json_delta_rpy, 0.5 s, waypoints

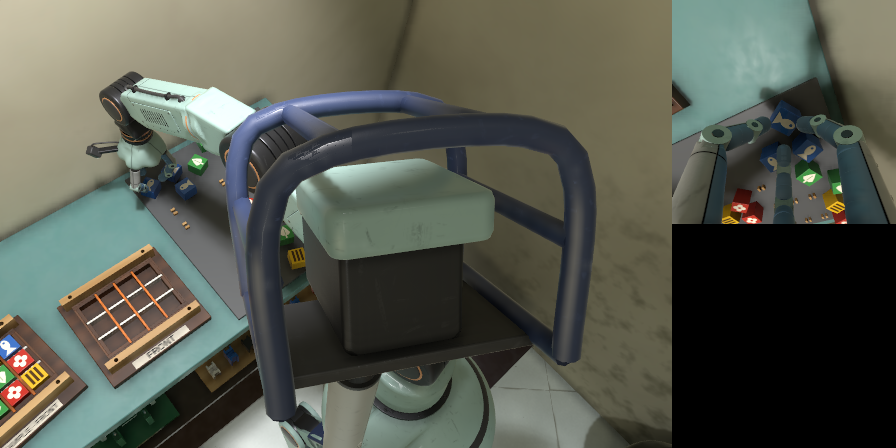R 624 130 64, 1 0 -100, 59 -81 0, 35, tips 0 -25 147, 22 13 147, -22 13 147. Base. Camera -106 386 1132, 32 -41 -85, -64 -76 12

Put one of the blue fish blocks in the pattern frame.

{"arm": {"position": {"x": 2.6, "y": 1.0, "z": -20.0}, "rotation": {"roll": 0.0, "pitch": -0.1, "yaw": -1.0}, "grip": 0.39, "thumb": {"thumb_x": 0.0, "thumb_y": -10.0, "thumb_z": 0.0}, "index": {"index_x": 9.0, "index_y": 5.0, "index_z": 0.0}, "middle": {"middle_x": -9.0, "middle_y": 5.0, "middle_z": 0.0}}, "base": {"forward": -0.1, "left": 0.1, "turn_left": 0.0}}
